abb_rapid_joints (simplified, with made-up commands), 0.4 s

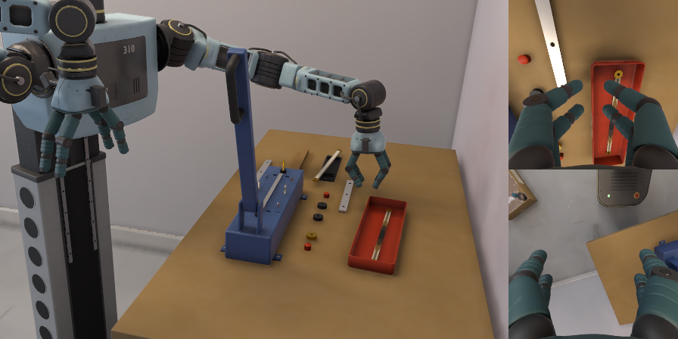R joints -3 119 24 132 -55 84 137, 329 -261 305, 0 0 -100, 0 100 0, 112, tips 19 -66 131, 19 66 131, -19 66 131, -19 -66 131. L joints 59 55 -58 71 -111 84 25, 559 423 87, 11 3 -99, 96 25 11, 25, tips 19 21 131, 19 -21 131, -19 -21 131, -19 21 131. Torso joints 708. Base. Camera 1035 -813 640, -51 77 -38, 82 57 3
T_ROB_R: MoveAbsJ [-2.7,119.3,23.9,132.0,-54.9,84.4,137.2], v10, fine, tool0;
T_ROB_R: g_MoveTo 111.7;
T_ROB_R: Set_thumb [18.6,-65.8,131.2];
T_ROB_R: Set_index [18.6,65.7,131.2];
T_ROB_R: Set_middle [-18.6,65.7,131.2];
T_ROB_R: Set_ring [-18.6,-65.7,131.2];
T_ROB_L: MoveAbsJ [58.8,54.9,-57.6,70.6,-111.3,83.8,25.5], v10, fine, tool0;
T_ROB_L: g_MoveTo 25.2;
T_ROB_L: Set_thumb [18.5,20.7,131.4];
T_ROB_L: Set_index [18.6,-20.7,131.2];
T_ROB_L: Set_middle [-18.6,-20.6,130.9];
T_ROB_L: Set_ring [-18.6,21.0,131.2];
Set_torso [707.8];
Set_base [0.0,0.0,0.0];

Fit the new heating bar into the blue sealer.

T_ROB_R: MoveAbsJ [-2.8,119.4,24.0,131.9,-55.0,84.3,137.2], v10, fine, tool0;
T_ROB_L: MoveAbsJ [50.0,73.2,-54.5,76.2,-100.5,80.3,13.4], v300, fine, tool0;
T_ROB_L: g_MoveTo 25.3;
T_ROB_L: Set_thumb [18.5,20.6,131.4];
T_ROB_L: Set_index [18.6,-20.6,131.1];
T_ROB_L: Set_middle [-18.6,-21.4,131.7];
T_ROB_L: Set_ring [-18.6,21.1,131.1];
